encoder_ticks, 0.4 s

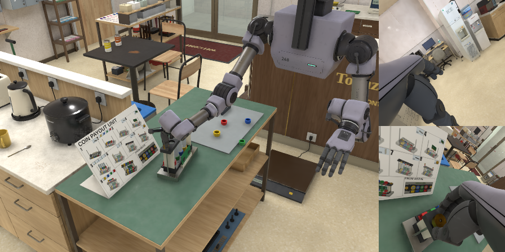R joints 43 3 44 -28 -110 125, 548 -391 204, 0 0 -100, -66 -75 0, 23, tips 14 27 124, 22 66 125, 5 64 126, -12 42 56, -28 39 52. L joints 0 12 138 7 -80 11, 471 293 367, 34 -3 -94, -94 -3 -33, 96, tips 15 12 123, 26 -105 124, 5 -106 125, -16 -106 122, -40 -102 103. Torso joints 669. Base. Camera 1458 512 1116, -65 -54 -53, -63 78 -3
2543,2077,2546,1733,794,3468,23,14,27,124,22,66,125,5,64,126,-12,42,56,-28,39,52,2048,2181,3614,2129,1133,2173,96,15,12,123,26,-105,124,5,-106,125,-16,-106,122,-40,-102,103,669,0,0,2048

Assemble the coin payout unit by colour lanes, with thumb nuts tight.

2359,2069,2849,1648,973,2991,31,15,22,124,22,72,125,5,70,126,-12,42,57,-27,40,52,2048,2180,3614,2129,1132,2172,96,15,12,123,26,-105,124,5,-106,125,-16,-106,122,-40,-102,103,669,0,0,2048
